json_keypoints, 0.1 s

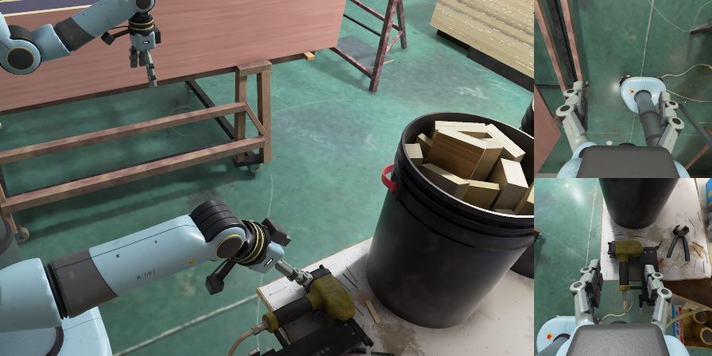R 515 -523 989, 69 2 -72, 4 -100 0, 68. L 500 241 952, 0 0 -100, 0 -100 0, 104. Camera 162 -917 1645, 43 62 -66, 86 -49 10
{"right": {"points": [432.3, -525.6, 1075.4, 513.5, -478.5, 988.6, 516.8, -566.9, 988.7]}, "left": {"points": [500.5, 241.3, 1072.3, 500.4, 179.3, 952.3, 500.2, 303.3, 952.3]}}

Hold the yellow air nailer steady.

{"right": {"points": [432.6, -525.7, 1049.9, 513.9, -478.6, 963.0, 517.2, -567.1, 963.3]}, "left": {"points": [500.7, 241.2, 1047.0, 500.7, 179.2, 927.0, 500.6, 303.2, 926.9]}}
